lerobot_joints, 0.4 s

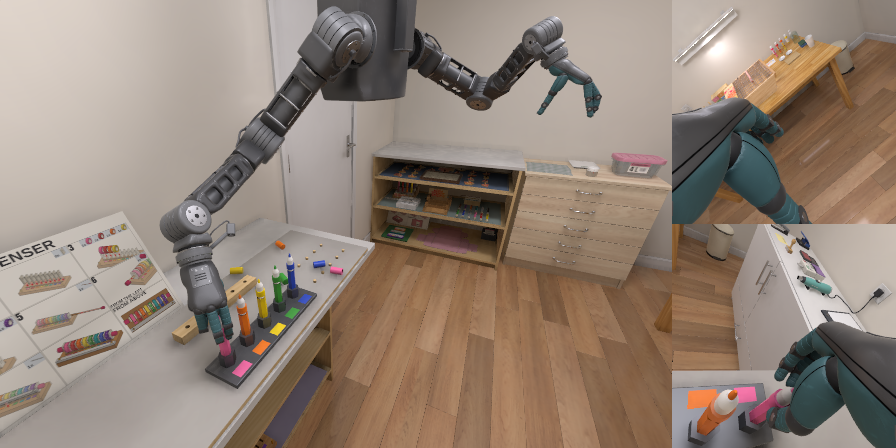R joints -37 18 63 77 73 -52 -54, 90 -727 124, 2 1 -100, 90 -44 1, 30, tips 15 24 124, 23 70 126, 6 69 125, -10 41 66. L joints 50 39 -42 118 38 -98 49, 543 168 477, 0 0 -100, -100 0 0, 96, tips 15 12 123, 21 -106 124, 4 -106 125, -13 -107 122. Torso joints 728. Base. Camera 548 -961 570, -53 73 -43, 81 58 -1
{"right_j1.pos": -37.2, "right_j2.pos": 18.4, "right_j3.pos": 63.2, "right_j4.pos": 77.3, "right_j5.pos": 72.8, "right_j6.pos": -51.9, "right_j7.pos": -53.9, "right_grip.pos": 32, "right_thumb_x.pos": 15.0, "right_thumb_y.pos": 24.1, "right_thumb_z.pos": 124.0, "right_index_x.pos": 23.5, "right_index_y.pos": 69.9, "right_index_z.pos": 125.6, "right_middle_x.pos": 5.9, "right_middle_y.pos": 69.2, "right_middle_z.pos": 124.8, "right_ring_x.pos": -10.0, "right_ring_y.pos": 40.6, "right_ring_z.pos": 66.1, "left_j1.pos": 49.8, "left_j2.pos": 39.2, "left_j3.pos": -41.9, "left_j4.pos": 117.6, "left_j5.pos": 37.7, "left_j6.pos": -97.5, "left_j7.pos": 49.3, "left_grip.pos": 100, "left_thumb_x.pos": 15.1, "left_thumb_y.pos": 12.0, "left_thumb_z.pos": 123.1, "left_index_x.pos": 21.1, "left_index_y.pos": -105.7, "left_index_z.pos": 124.2, "left_middle_x.pos": 4.0, "left_middle_y.pos": -106.2, "left_middle_z.pos": 125.3, "left_ring_x.pos": -12.5, "left_ring_y.pos": -106.9, "left_ring_z.pos": 121.5, "t1.pos": 728.1, "forward.pos": 0.0, "left.pos": 0.0, "turn_left.pos": 0.0}

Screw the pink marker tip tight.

{"right_j1.pos": -37.3, "right_j2.pos": 18.3, "right_j3.pos": 63.4, "right_j4.pos": 77.5, "right_j5.pos": 72.7, "right_j6.pos": -52.0, "right_j7.pos": -53.7, "right_grip.pos": 23, "right_thumb_x.pos": 15.0, "right_thumb_y.pos": 28.1, "right_thumb_z.pos": 125.0, "right_index_x.pos": 23.5, "right_index_y.pos": 63.9, "right_index_z.pos": 125.6, "right_middle_x.pos": 5.9, "right_middle_y.pos": 65.2, "right_middle_z.pos": 125.8, "right_ring_x.pos": -10.2, "right_ring_y.pos": 40.7, "right_ring_z.pos": 65.3, "left_j1.pos": 49.8, "left_j2.pos": 39.2, "left_j3.pos": -41.9, "left_j4.pos": 117.6, "left_j5.pos": 37.7, "left_j6.pos": -97.5, "left_j7.pos": 49.3, "left_grip.pos": 100, "left_thumb_x.pos": 15.1, "left_thumb_y.pos": 12.0, "left_thumb_z.pos": 123.1, "left_index_x.pos": 21.1, "left_index_y.pos": -105.7, "left_index_z.pos": 124.2, "left_middle_x.pos": 4.0, "left_middle_y.pos": -106.2, "left_middle_z.pos": 125.3, "left_ring_x.pos": -12.5, "left_ring_y.pos": -106.9, "left_ring_z.pos": 121.5, "t1.pos": 728.1, "forward.pos": 0.0, "left.pos": -0.1, "turn_left.pos": 0.0}
